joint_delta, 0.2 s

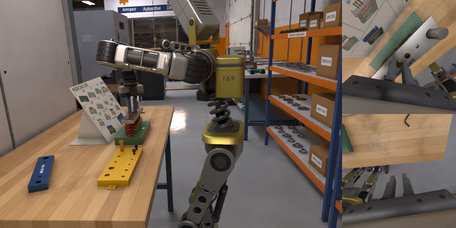R joints 123 85 -106 117 100 -104 12, 337 -385 1083, 0 0 -100, 34 -94 0, 18. L joints 104 17 -106 103 100 -76 35, 391 19 988, 1 1 -100, -74 -67 -1, 16. Torso joints 447. Base. Camera -141 1141 1283, 28 -93 -25, -96 -28 -4

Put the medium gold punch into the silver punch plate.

R500500500499500500500500 L498499499499497502500485 B500500500
